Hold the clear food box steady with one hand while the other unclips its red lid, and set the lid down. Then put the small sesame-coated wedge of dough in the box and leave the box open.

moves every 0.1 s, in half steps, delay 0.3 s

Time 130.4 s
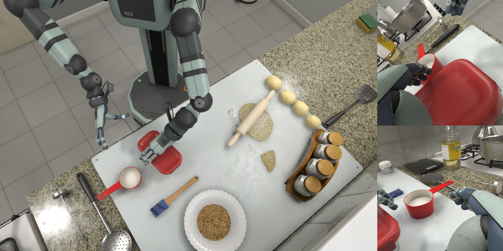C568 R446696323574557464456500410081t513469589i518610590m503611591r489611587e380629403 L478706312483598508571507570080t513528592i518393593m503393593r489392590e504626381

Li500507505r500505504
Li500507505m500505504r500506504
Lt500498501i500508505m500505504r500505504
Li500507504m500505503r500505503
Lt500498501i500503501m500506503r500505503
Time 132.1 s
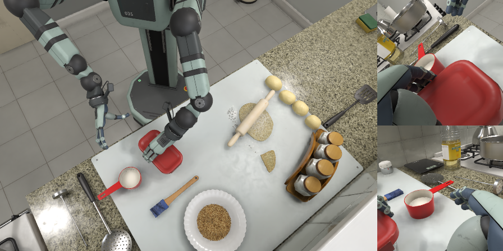C568 R446696323574557464456500410081t513469589i518610590m503611591r489611587e380629403 L478706312483598508571507570080t513513601i518407601m503408604r489407601e504626381

Lt499461502
hold
R503500502500502500500t500503503i500494504m500497503r500497503 L499496502500494500500
R509502504500504500500t500504504i500493505m500495504r500495504 L496490499500484500500
R514504508498504499500t500504504i500493505m500495504r500496504 L494488498497476500500t497463501i500523505m501517502r501510503
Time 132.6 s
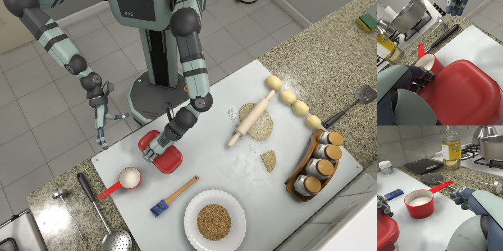C568 R446696323574557464456500410081t513469589i518610590m503611591r489611587e380629403 L478706312483598508571507570080t514512602i517407601m503408604r489407601e504626381

R516506509497504500500t500503503i500495504m500495504r500496504 L492490497497474500500
R513506506499506502500m500495504r500496504 L494498498500474500500t496464501i500524505m502518502r502510503
R513504506t500502501r500496503 L495506497500476500500
R509502504500502500500t500502501 L497508498498482499500
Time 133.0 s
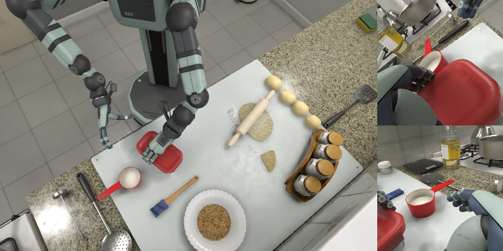C568 R448697324573557462454500411081t513473593i518603595m503606595r489607591e382629402 L477705311482598505561507579080t514511603i517405600m503406604r489406600e501623382

R503500502t500503502 Lt495465501i500525505r501511503
Rt500508505i500493503m500496501 L499500502
Rt500499499i500500499m501500500
Rt500501500i500500499m500501500
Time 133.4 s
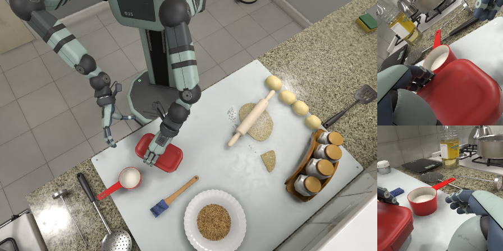C568 R451698324572557460452499412081t513475595i518601597m503602598r489603595e385630401 L476706310482598503549507587080t514511603i518405600m504406604r490406600e496620385

R506506499497500493500t500498499i500504498
R517518493491500482500 Lt495466501m501519502r501512503
R525528488485500473500i500501500
R526530487483500469500
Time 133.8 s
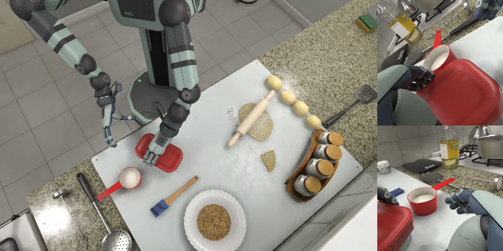C568 R451698324572557460452499412081t513477596i518600597m504601598r489602595e385630400 L476706310482598503549507587080t514511603i518405600m504406604r490406600e496620385

R528530488483498469500
R529528486482498470500 Lt494467501i499526505
R533522484484500474500
R541518483489500480500
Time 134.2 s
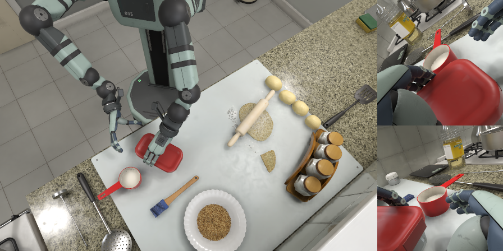C568 R456704321581537455452500413081t513477596i518601597m503602598r489602595e386641397 L476706310482598503549507587080t514511603i518405601m504406604r490406600e496620385

R545514480495500489500
R544508479498500496500
R536504484
R528502488 Lt493468501r501513503
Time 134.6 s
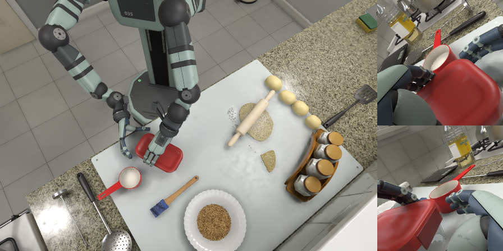C568 R464709316586518453452500412081t513477596i518601597m503602598r489602595e393656394 L476706310482598503549507587080t513511603i518405601m504406604r490406600e496620385

R517500493
hold
hold
hold
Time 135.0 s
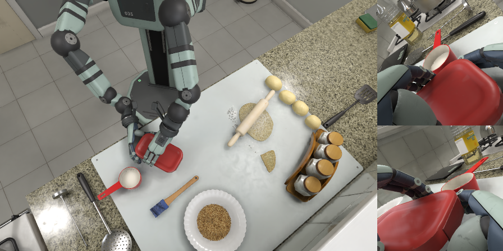C568 R472710312586517453452500412081t513477596i518601597m503602598r489602595e400661393 L476706310482598503549507587080t513511603i518405601m504406604r490406600e496620385

Rt500504502i500497502m500496502r500496503 Lt494469501
Rt500505503i500495503m500494503r500495503
Rt500505503i500495503m500494503r500495503
Ri500496503m500495503r500494503
Rt500502501i500496503m500496503r500495503
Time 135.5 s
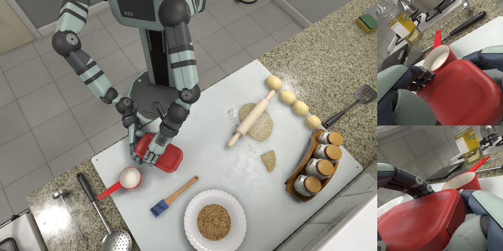C568 R472710312586518453452500412081t513479597i518600598m503600599r489601596e401662393 L476706310482598503549507587080t513511603i518405601m504406604r490406600e496620385

Ri500496503m500496503r500496503 Li500527506m501520502
Rt500502501i500493504m500495503r500496502
Rt500503502i500492504m500495502r500495502
Rt500503502i501496502m500494501r500494501
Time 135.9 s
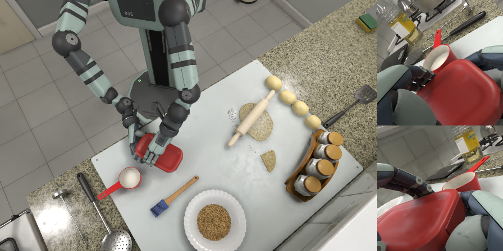C568 R472710312586518452452500412081t513483600i517595601m503594603r490594600e401662393 L476706310482598503549507587080t513511603i518405601m504406604r490406600e496620385

Rt500505503m500495500
Rt500505502i501500500m500495500r500495500 Lt496469502i499527505
Rt500506502m500495500r500494500
Rt500501500m500495500r500494500
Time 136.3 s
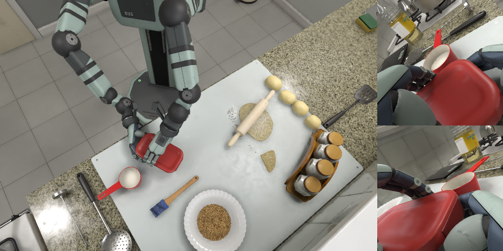C568 R472710312586518452452500412081t513486602i517591604m503587605r490588602e401662393 L476706310482598503549507587080t512511602i518406601m504407604r490406600e496620385

Rm500495500r500494500
Rt500517504i500490503m500496500r500499500 Lt497469502
Rt501535505i500481505m500492500r500497501
Rt502547502i500474505m500488500
Rm500487500r500492501
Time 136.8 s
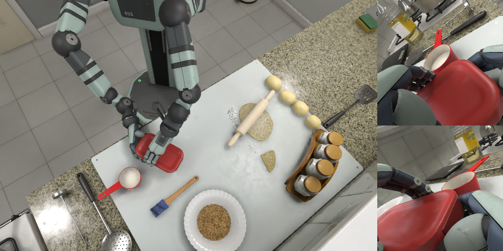C568 R472710312586517452452500413081t512487602i517592603m503583605r490582602e401662393 L476706310482598502548507587080t512512602i518406601m504407604r490407600e496620385

Ri500475504
R502496501 Lt498469502m501518502
hold
hold
R502502504
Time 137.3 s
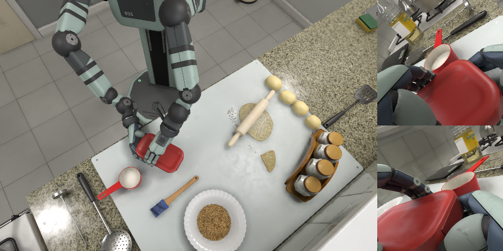C568 R472710312586517452451500413078t512494605i516588604m503581606r489580602e401662393 L476706310482598502548507587080t512512602i518406601m503407604r490407600e496620385

R502508504
R502510504 L495496504
R500512503 L495492504
L495486504
R502512501t498541499i500477504r500496500 L495480504
